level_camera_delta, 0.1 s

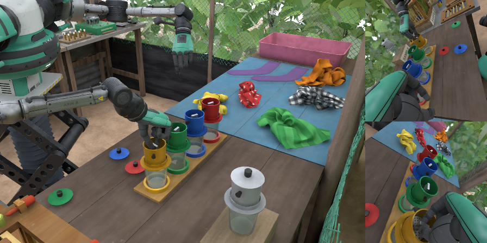R -86 490 711, -2 100 -1, 77 2 64, 0, tips 14 38 124, 16 56 125, 7 45 64, -10 42 57, -22 41 52. L -21 428 1125, 0 100 0, 7 0 100, 5, tips 15 -32 124, 15 -61 125, 6 -44 74, -10 -40 66, -21 -39 60. Base. Camera 649, -1 51 86, 100 1 0

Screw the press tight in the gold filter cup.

R500504500499551499500t502511496i502489496m500500500r499501499l500501499 L501500500500500500501t500500500i500499500m500500500r500500500l500500500 B500500500
